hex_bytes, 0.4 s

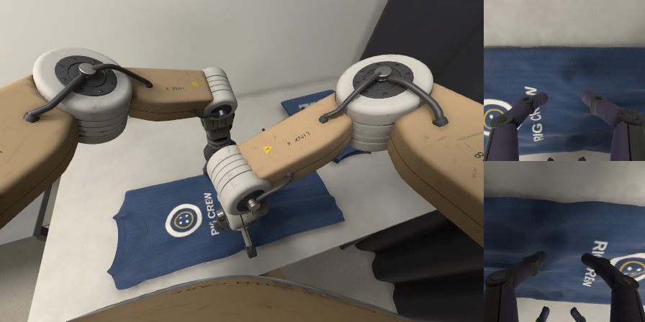R -13 543 182, -6 98 20, -96 0 -29, 45, tips 0 -31 146, 0 31 147. L -55 544 333, 2 100 -7, 96 0 29, 44, tips 0 31 146, 0 -30 147. Base. Head 0 54. Camera 615, 0 81 58, 100 0 0

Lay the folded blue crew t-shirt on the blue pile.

87B8069AF806828827A3C8008008008008008008328049B980580D838A4E8008008008008008007FE804800800800
